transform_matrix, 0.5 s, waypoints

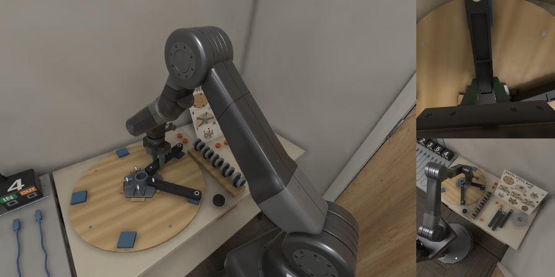R 607 206 50, 0 0 -100, -85 -52 0, 29. Base. Camera 14 311 641, 69 -39 -61, -43 -90 9
matrix: 0.521 -0.853 -0.001 0.607 -0.853 -0.521 0.002 0.206 -0.002 0.000 -1.000 0.050; gripper: 0.029
base: 0.000 0.000 0.000

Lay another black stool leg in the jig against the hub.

matrix: 0.521 -0.853 0.000 0.607 -0.853 -0.521 0.001 0.206 0.000 -0.001 -1.000 0.038; gripper: 0.015
